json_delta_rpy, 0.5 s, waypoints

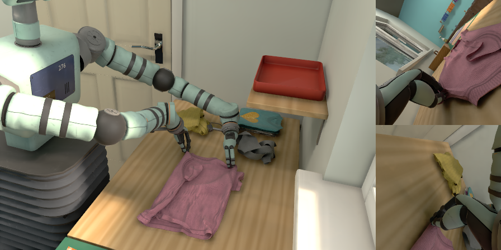R 434 237 27, 29 -15 -94, 9 99 -14, 0, tips 11 36 104, 18 36 103, 3 41 106. L 612 209 24, 22 -38 -90, -18 89 -42, 0, tips 14 -37 102, 17 -49 105, 3 -47 104. Base. Camera 719 -689 723, -24 82 -52, 95 30 2

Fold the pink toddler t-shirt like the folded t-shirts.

{"right": {"position": {"x": 0.0, "y": 3.5, "z": 0.0}, "rotation": {"roll": 0.8, "pitch": -0.1, "yaw": 0.0}, "thumb": {"thumb_x": 1.0, "thumb_y": -4.4, "thumb_z": 0.0}, "index": {"index_x": 0.6, "index_y": 9.4, "index_z": 1.9}, "middle": {"middle_x": 0.0, "middle_y": 6.2, "middle_z": -0.6}}, "left": {"position": {"x": -0.3, "y": 2.9, "z": 0.2}, "rotation": {"roll": 1.0, "pitch": 0.4, "yaw": 0.0}, "thumb": {"thumb_x": -0.4, "thumb_y": -2.3, "thumb_z": -0.9}, "index": {"index_x": -0.2, "index_y": 5.1, "index_z": -1.4}, "middle": {"middle_x": -0.1, "middle_y": -0.1, "middle_z": 0.2}}, "base": {"forward": 0.0, "left": -0.1, "turn_left": 0.0}}
